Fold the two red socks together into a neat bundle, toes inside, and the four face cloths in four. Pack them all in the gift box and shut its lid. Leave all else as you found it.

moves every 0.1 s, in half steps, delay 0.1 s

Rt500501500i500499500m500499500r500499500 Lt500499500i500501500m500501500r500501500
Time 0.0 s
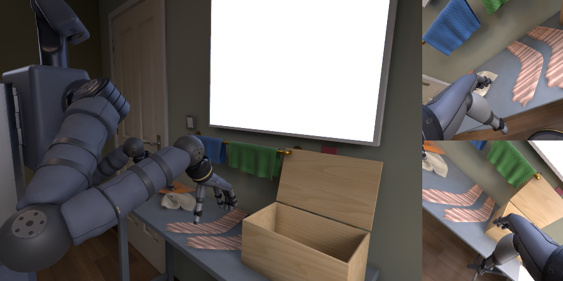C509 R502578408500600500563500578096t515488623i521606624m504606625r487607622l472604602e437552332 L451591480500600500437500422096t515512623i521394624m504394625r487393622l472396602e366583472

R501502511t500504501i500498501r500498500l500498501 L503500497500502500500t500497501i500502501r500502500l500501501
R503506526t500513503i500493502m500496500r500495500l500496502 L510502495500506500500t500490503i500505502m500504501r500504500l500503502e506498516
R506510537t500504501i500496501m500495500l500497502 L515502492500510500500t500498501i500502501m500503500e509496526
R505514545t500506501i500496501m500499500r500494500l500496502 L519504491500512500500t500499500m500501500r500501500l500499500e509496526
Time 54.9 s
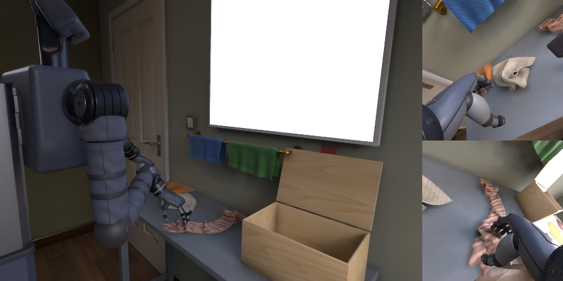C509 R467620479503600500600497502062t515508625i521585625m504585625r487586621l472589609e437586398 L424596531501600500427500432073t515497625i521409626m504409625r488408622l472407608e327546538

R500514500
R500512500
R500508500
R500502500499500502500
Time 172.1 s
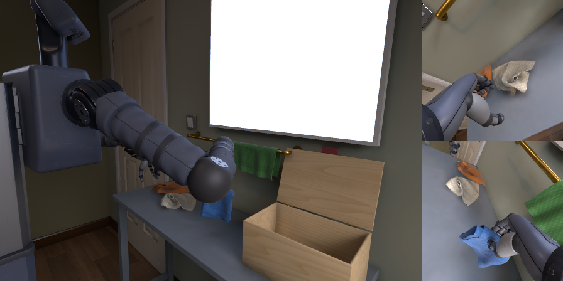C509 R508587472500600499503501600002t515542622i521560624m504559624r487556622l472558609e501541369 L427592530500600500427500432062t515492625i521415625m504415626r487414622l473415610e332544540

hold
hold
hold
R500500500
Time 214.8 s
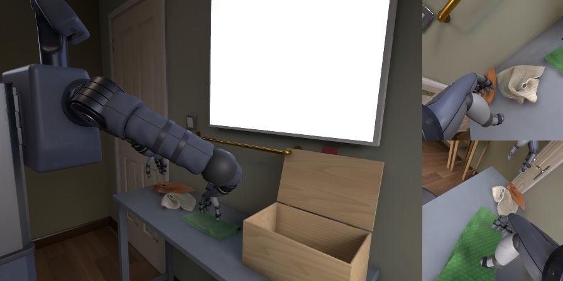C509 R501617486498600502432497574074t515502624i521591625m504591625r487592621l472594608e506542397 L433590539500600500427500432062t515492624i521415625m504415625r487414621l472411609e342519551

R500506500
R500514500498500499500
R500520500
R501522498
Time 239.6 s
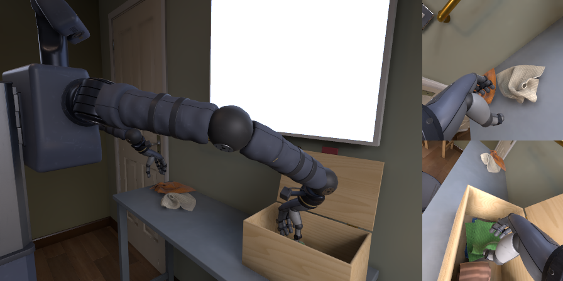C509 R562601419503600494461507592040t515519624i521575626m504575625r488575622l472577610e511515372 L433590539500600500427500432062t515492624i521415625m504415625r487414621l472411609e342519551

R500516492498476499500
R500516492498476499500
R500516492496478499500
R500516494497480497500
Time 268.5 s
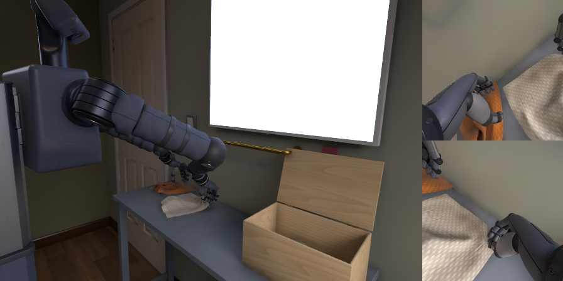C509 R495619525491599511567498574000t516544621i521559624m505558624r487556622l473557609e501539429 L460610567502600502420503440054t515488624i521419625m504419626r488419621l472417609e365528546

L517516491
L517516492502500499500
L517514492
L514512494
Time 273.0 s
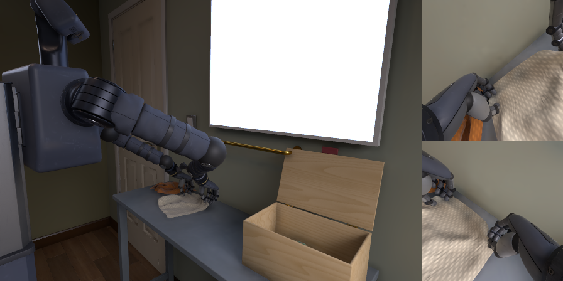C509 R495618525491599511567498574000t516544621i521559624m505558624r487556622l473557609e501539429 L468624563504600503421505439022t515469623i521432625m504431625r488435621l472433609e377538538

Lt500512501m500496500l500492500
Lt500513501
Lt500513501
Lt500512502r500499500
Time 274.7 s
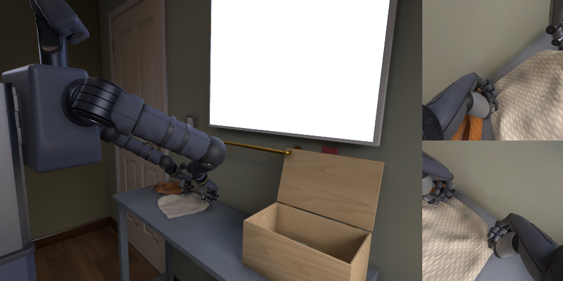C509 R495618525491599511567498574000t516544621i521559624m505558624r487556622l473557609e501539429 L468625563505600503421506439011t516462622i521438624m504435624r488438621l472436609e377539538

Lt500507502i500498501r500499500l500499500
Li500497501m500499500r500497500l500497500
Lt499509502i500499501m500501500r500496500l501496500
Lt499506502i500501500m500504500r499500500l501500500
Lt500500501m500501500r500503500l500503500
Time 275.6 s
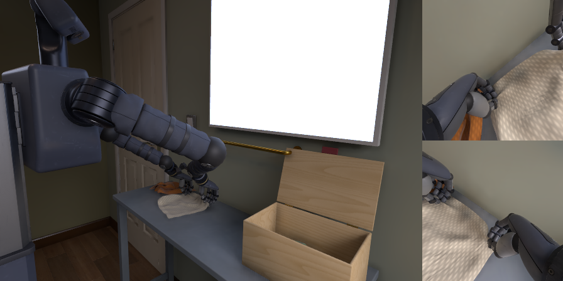C509 R495618525491599511567498574000t516544621i521559624m505558624r487556622l473557609e501539429 L468625563504600503421505439001t516456621i521442623m504439623r487441621l472439609e377539538

hold
L500506500r500501500l500501500
Li499506499m500502500
Ll500501500
Lt501492497r500501500
L498508499t501491496i500506498m500503499l500501500
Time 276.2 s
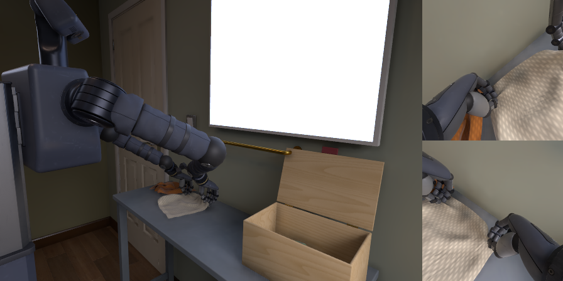C509 R495618525491599511567498574000t516544621i521559624m505558624r487556622l473557609e501539429 L468625563505600503421506439000t516457621i520442624m504440624r487442621l472440609e377539538

Li500506498r500501500l500501500
Lr500501500
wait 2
R502494499500502500500 L497498497498498501500
R506486495501504498500 L497490497494496498500
R508482494501506498500 L499480496493496496500t501490497i500507498l500501500
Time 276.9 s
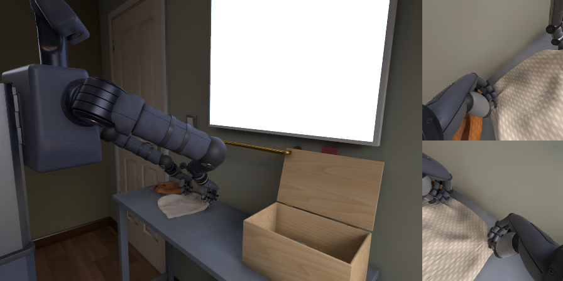C509 R495617525491599511568498573000t516544621i521559624m505558624r487556622l473557609e502539429 L468624563504600502422505438000t516457621i521442624m504441624r487443621l472441609e376539538

R507480492501508498500 L498472493493496496500
R505476491502508499500 L496470493493494494500
R505474489502506499500 L496470493493494494500t501489496m501503500r500501500l500501500
R507474490501504498500 L497468491493496494500i499509497
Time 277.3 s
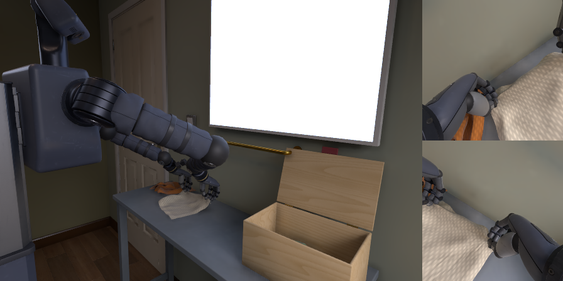C509 R497613523493599513572496570000t516544621i521559624m505558624r487556622l473557609e503537427 L467618561509600497425505434000t516456622i521441625m504440624r487443621l472442609e373537541

R507472492501504498500 L497466491493496496500m500504499r500502500
R507470490 L497464489495496496500l501501500
R508468488 L497462489m500504498e488480513
R504466487502500499500 L498462487t501488495e490476512
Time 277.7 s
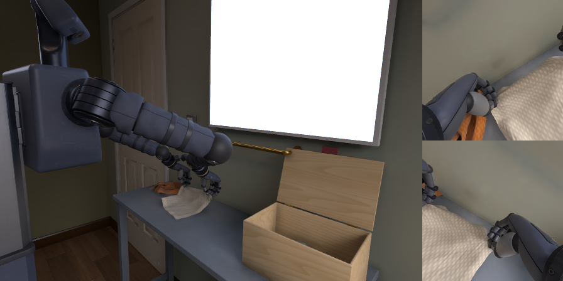C509 R499606521494599514573495568000t516544621i521559624m505558624r487556622l473557609e505535424 L467611559512599493427505432000t516456622i520441625m504441625r487445621l472443609e368534543

R504464487 L498460485500500500500i500510497
R502466486 L499458483
R502466486501500498500 L497460482501500498500m500504499
R500464485 L497460482l500501500
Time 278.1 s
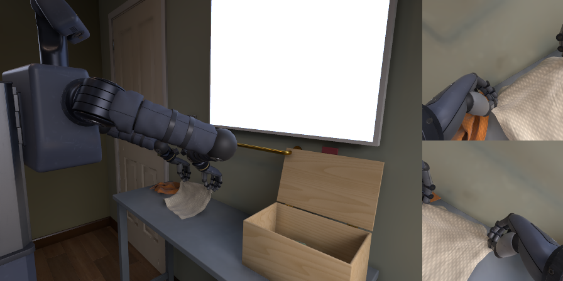C509 R499599518495599515573493568000t516544621i521559624m505558624r487556622l473557609e508531420 L467602555513599494427505432000t516456622i521442625m504441624r487445621l473443609e366530546

R501462484e513476485 L499458483501500498500r500501500
R500464485e513476485 L499458483502500499500
R502464486501500498500e511478484 L499460483m501505499
R502464486 L501460484501500498500
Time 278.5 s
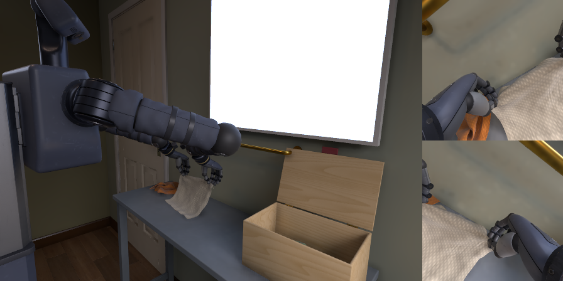C509 R500590514496599515573492568000t516544621i521559624m505558624r487556622l473557609e511527416 L466593552514599495427507432000t516456622i521442625m504441625r487446621l473444609e363527547

R502464486 L499460483t501487495m500505498e498478506
R500466487 L499462483i499510497e500476506
R501466488502500499500 L500462485502502501500r500501500l500501500
R501470488 L500464487t501486494i500511496
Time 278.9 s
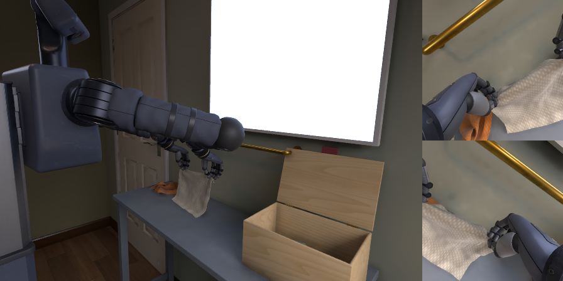C509 R500582512497599516573491568000t516544621i521559625m505558624r487556622l473557609e512523413 L466584548515599496427508432000t516456622i520442625m504442625r487446621l473444609e363522549

R501470488 L501464488501500498500
R501472490 L501468488m501505498
R498472491 L501470490
R500476492 L501472490
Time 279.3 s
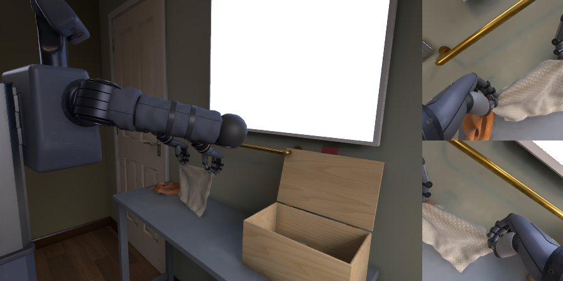C509 R500576509497599517573490567000t516544621i521559625m505558624r487556622l473557609e514520410 L466576545516599496427509432000t516457623i522442625m504442625r487447621l473445609e362519549

R500478492 L501474490
R500480492 L502478492
R500484494 L502482494
R499492498 L499490496
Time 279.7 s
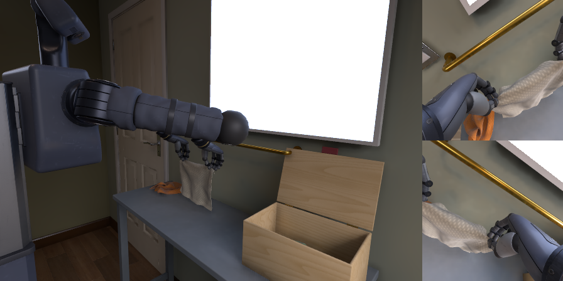C509 R500571507498599517573490567000t516544621i521559625m505558624r487556622l473557609e514518408 L467571544516599496427509432000t517457623i522442625m504442625r487447621l473445609e363517550

R500498500 L499496498
R500500500
hold
hold
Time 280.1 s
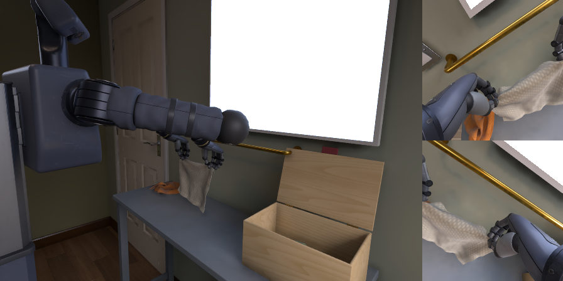C509 R500571507497599517573490568000t516544621i521559625m505558624r487556622l473557609e514518407 L467570543516599496427509432000t517457623i522442625m504442625r487447621l473445609e363516550

hold
L500500500
hold
hold
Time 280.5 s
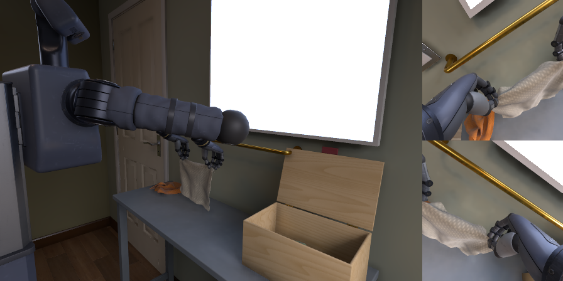C509 R500571507497599517573490567000t516544621i521559625m505558624r487556622l473557609e514518407 L467570543516599496427509432000t517457623i522442625m504442625r487447621l473445609e363516550

hold
hold
hold
hold
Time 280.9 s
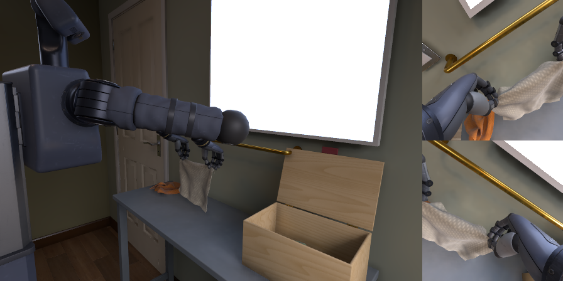C509 R500571507497599517573490567000t516544621i521559625m505558624r487556622l473557609e514518407 L467570543516599496427509432000t517457623i522442625m504442625r487447621l473445609e363516550

hold
hold
hold
hold
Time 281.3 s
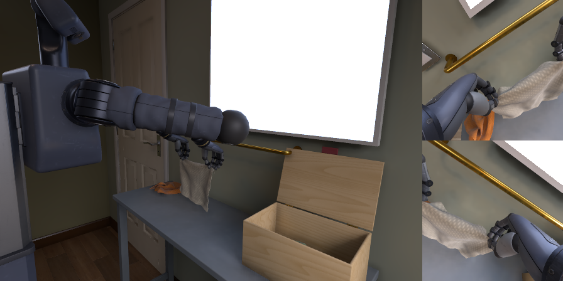C509 R500571507497599517573490567000t516544621i521559625m505558624r487556622l473557609e514518407 L467570543516599496427509432000t517457623i522442625m504442625r487447621l473445609e363516550

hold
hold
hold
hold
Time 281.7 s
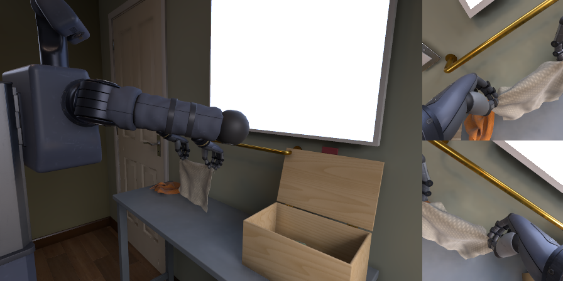C509 R500571507497599517573490567000t516544621i521559625m505558624r487556622l473557609e514518407 L467570543516599496427509432000t517457623i522442625m504442625r487447621l473445609e363516550

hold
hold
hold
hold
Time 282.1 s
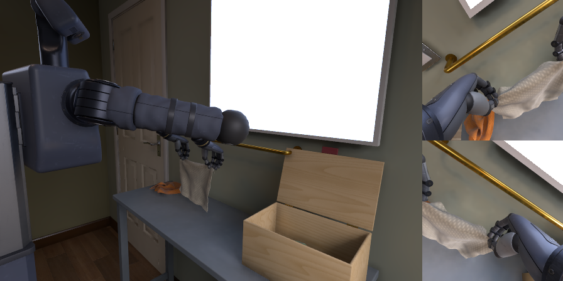C509 R500571507497599517573490567000t516544621i521559625m505558624r487556622l473557609e514518407 L467570543516599496427509432000t517457623i522442625m504442625r487447621l473445609e363516550

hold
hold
R497502497501500498500 L499506498501500498500
R492504493 L497514497
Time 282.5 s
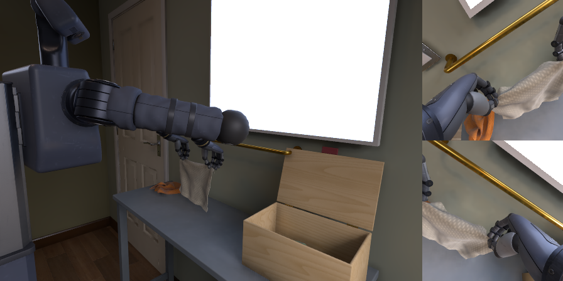C509 R500571507498599517573490567000t516544621i521559625m505558624r487556622l473557609e514518407 L467570543516599496427509432000t517457623i522442625m504442625r487447621l473445609e363516550

R488506490 L495518496e498504499
R488506490 L495518496e498504499
R487510488 L495518494502500499500e498506499
R487512488 L494522492e496512499
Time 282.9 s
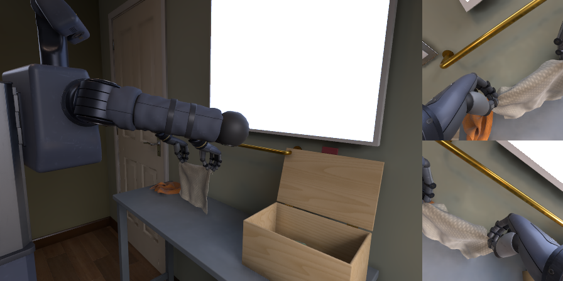C509 R498572505498599517573490567000t516544621i521559625m505558624r487556622l473557609e514518406 L466574542517599497427510432000t517457623i522442625m504442625r487447621l473445609e362518550

R487510488 L492522491
R484512485 L490522491
R484514485e500502494 L486522490
R484514485e500502494 L487522488
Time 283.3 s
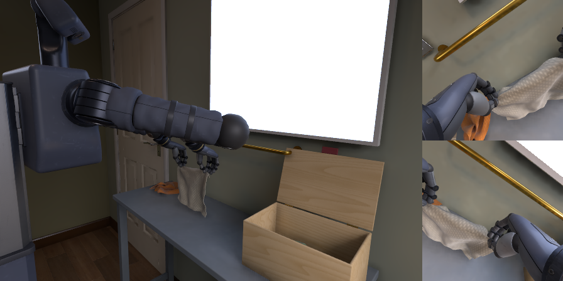C509 R495575502498599517573490567000t516544621i521559625m505558624r487556622l473557609e514520405 L464579541517599497427511432000t517457623i522442625m504442625r487447621l473445609e361521549

R484516485e500506494 L484520485
R482518484 L482520484
R482518484 L480520482
R484516485 L480520482
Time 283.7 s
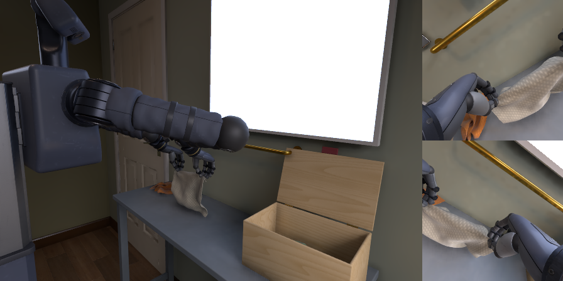C509 R491579499498599517573490567000t516544621i521559625m505558624r487556622l473557609e514521404 L460584537517598497427511432000t517457623i522442625m504442625r487447621l473445609e359524549

R484518485 L480520482
R484520483502500499500 L480522482
R484518483 L482522484501500498500
R484518485 L482520484
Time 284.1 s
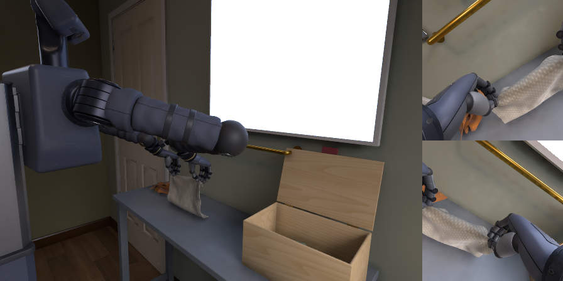C509 R487583495499598518573488567000t516544621i521559625m505558624r487556622l473557609e513524402 L456588533517598498427511432000t517457623i522442625m504442625r487447621l473445609e356527548

R485520487501500498500 L482520484
R484520489 L484522485
R488520490 L487522488502500499500e495510496
R492520491 L489520488
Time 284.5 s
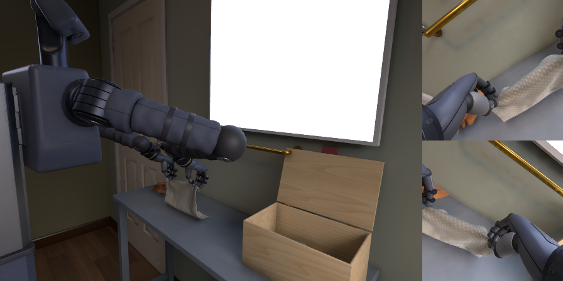C509 R484587492500598518573488567000t516544621i521559625m505558624r487556622l473557609e512527401 L452593530518598498427512432000t517457623i522442625m504442625r487447621l473445609e353531548

R493522494501500498500 L489522488
R493520494 L488520490
R495518494 L490518493501500498500
R497518497502500499500e498506501 L492518493
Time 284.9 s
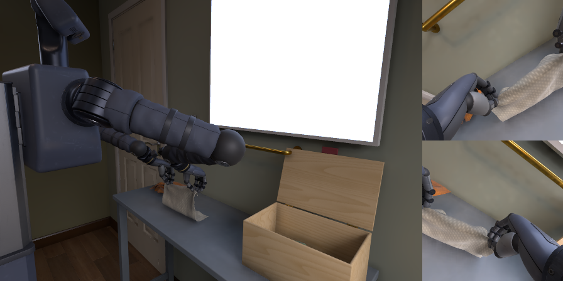C509 R483592491501598519573487567000t516544621i521559625m505558624r487556622l473557609e511530401 L450598527519598499427513433000t517457623i522442625m504442625r487447621l473445609e352534546

R497516497 L495516494
R498512499 L495514496502500499500
R498508499 L497508497
L498502499500500500500
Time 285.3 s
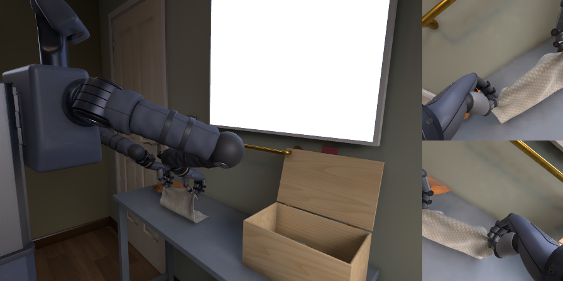C509 R482595491501598520573486567000t516544621i521559625m505558624r487556622l473557609e511531401 L449601527520598500427515433000t517457623i522442625m504442625r487447621l473445609e351536546

hold
hold
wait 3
R503502503503498497500 L502500501502500499500
R508506509506498495500 L503502503504500495500
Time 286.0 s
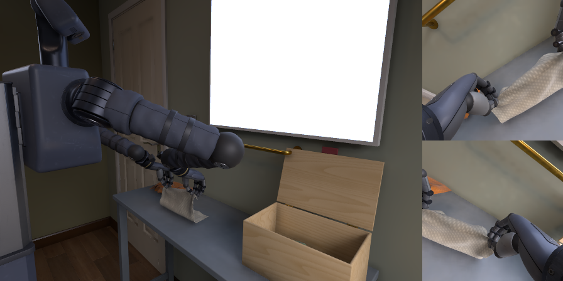C509 R482595491501598520573486567000t516544621i521559625m505558624r487556622l473557609e511532401 L449601527520598500427514433000t517457623i522442625m504442625r487447621l473445609e351536546

R509508511506498493500 L503504503506498493500
R511508514506498493500 L503504505507498492500
R512510516509498492500t501510497 L504506507507498490500
R514512517509498490500 L503506509509498490500
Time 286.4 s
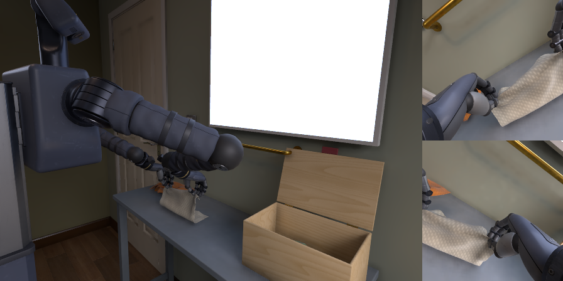C509 R484596493505597524571480568000t516544621i521559625m505558624r487556622l473557609e510533401 L450602528524597504429521433000t517457623i522442625m504442625r487447621l473445609e350538545

R514514517509498490500m500497499r500499500 L505506506509498490500e502510494
R514514517511498491500i499490497l500499500 L506506508509498490500
R514514517512498489500t501510496 L506508508511498491500
R514514517512496489500r500499500 L506508508512496489500
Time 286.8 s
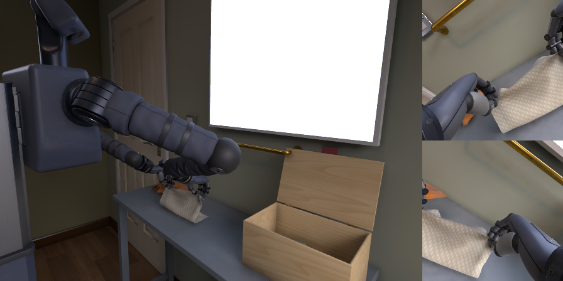C509 R488599497512594531568470567000t516545621i522560625m505558624r487555622l473557609e509536402 L451603530531594511432530434000t517456622i522442625m504442625r487447621l473445609e350541543

R514514517512496489500i499489497m500496499e495510509 L506508508512496489500
R514516517512498489500 L504508507510498488500
R511516518511498491500i499489496r500499500l500499500 L504508507510498488500
R510516515509498490500t501512495i499488496m500496498 L504508507511496491500
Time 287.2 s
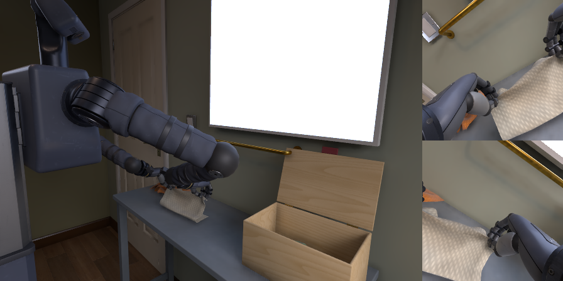C509 R491602501519590540563458565000t516545622i521559626m505557625r487554622l473556609e508539404 L453605532539590519436541435000t517456622i522442625m504442625r487447621l473445609e349545541

R511514514509498490500r500499500 L507508506511496491500
R509514511511498491500 L505508506509498490500
R509512511509498492500 L505506506509498492500
R508512509508498494500l500499500 L503506505509498492500
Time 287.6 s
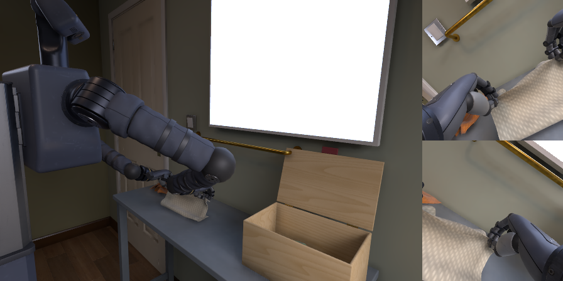C509 R494606505524585547559449563000t515545622i521559626m504557624r487553622l473555609e506543405 L454606534545585527441551437000t517456622i522442625m504442625r487447621l473445609e350549538

R506510508508498494500 L503506505506498493500
R505508506506498493500 L501504502506498495500
R503504503 L501502502
hold
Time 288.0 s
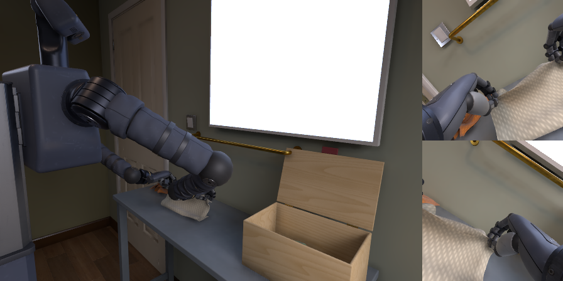C509 R495608507528581551555443561000t515545622i521559626m504557624r487553622l473554609e504545405 L455607535548581532445557439000t517456622i522442625m504442625r487447621l473445609e350552537

L500500500
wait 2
R498504499 L498504499
R499510498498500501500 L497510497498500501500e504498501
R497516497497500503500 L497516497
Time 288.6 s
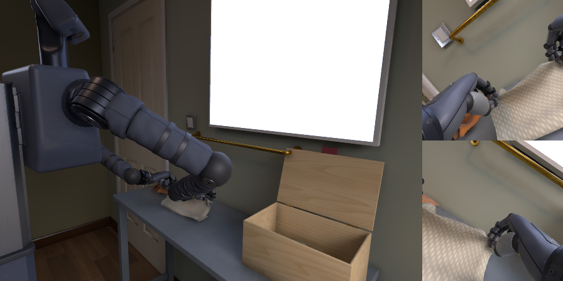C509 R495608507528581552555442561000t515545622i521559626m504557624r487553622l473554609e504546406 L455608535548581533445557439000t517456622i522442625m504442625r487447621l473445609e350552536

R497518497497500503500 L497516497497500503500
R495518494497500503500 L495518494495500503500
R493518494494500505500 L493518494495500503500
R494518492494500505500 L494518492496500505500
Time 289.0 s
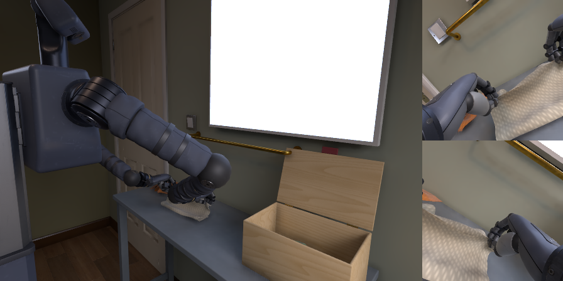C509 R494612506526583550556445562000t515545622i521559626m504557624r487553622l473554609e503547406 L454612534547583530444555438000t517456622i522442625m504442625r487447621l473445609e350553536

R494518492494500505500e501498504 L494518492494500505500
R494518492494500505500 L492518491494500505500
R492516491494500505500 L490518491494500507500
R490516491494500507500 L490516491494500507500
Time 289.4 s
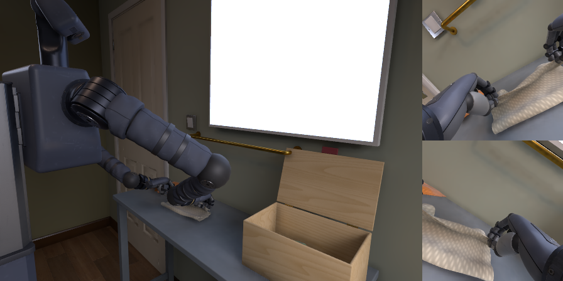C509 R493616504523586546558450564000t515545622i521559626m504557624r487553622l473554609e503547406 L452616532544586527442550436000t517456622i522442625m504442625r487447621l473445609e350554535

R490514491494500507500 L490514491494500507500
R492512491492500506500 L490512491492500506500
R492510491492500506500 L491510489492500506500
R492508491494500507500 L490510491494500505500e501494504
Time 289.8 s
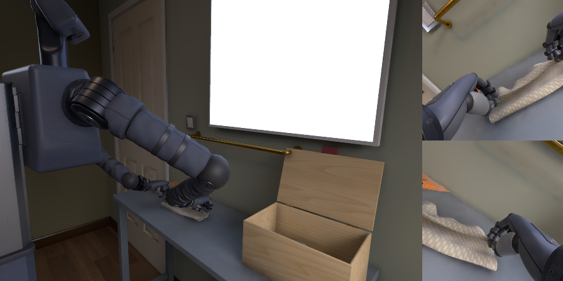C509 R491620502519589542560456567000t515545622i521559626m504557624r487553622l473554609e503547406 L450619530540589522440544433000t517456622i522442625m504442625r487447621l473445609e349554535

R492508491494500505500 L490508491494500505500
R494506492494500505500 L492506491496500505500
R493504494 L492506493496500505500
R497502497498500501500
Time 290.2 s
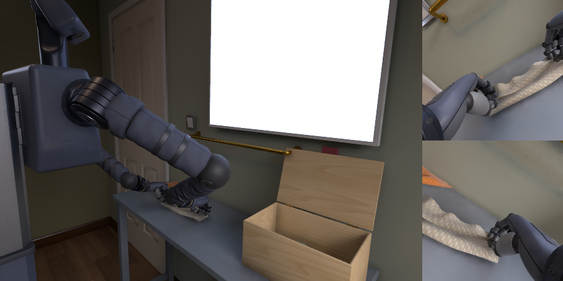C509 R489622500515591537562462568000t515545622i521559626m504557624r487553622l473554609e503547406 L448621528536591519438539432000t517456622i522442625m504442625r487447621l473445609e349553535

hold
hold
R500492500 L500494500
R499484498499500502500 L500488500
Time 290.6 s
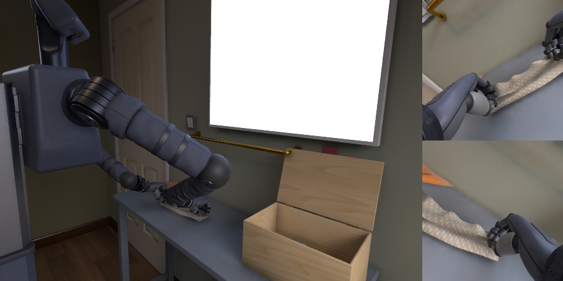C509 R489622500515592536562463569000t515545622i521559626m504557624r487553622l473554609e503547406 L447622527535592518438537431000t517456622i522442625m504442625r487447621l473445609e349553536

R499478498 L499484498498500501500
R498476499499500502500e511482499 L499482498
R499474498498500501500 L499478498498500501500
R497472495498500501500 L499478498497500503500
